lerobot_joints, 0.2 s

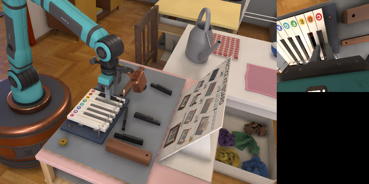R joints 7 9 99 0 72 -14, 730 -78 70, 0 0 -100, -12 99 0, 19. Camera 1153 -713 731, -32 70 -64, 88 47 8
{"j1.pos": 6.7, "j2.pos": 8.7, "j3.pos": 99.0, "j4.pos": 0.2, "j5.pos": 72.3, "j6.pos": -13.9, "grip.pos": 18}

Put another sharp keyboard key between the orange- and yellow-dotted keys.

{"j1.pos": 6.8, "j2.pos": 8.7, "j3.pos": 97.8, "j4.pos": 0.2, "j5.pos": 73.5, "j6.pos": -14.0, "grip.pos": 18}
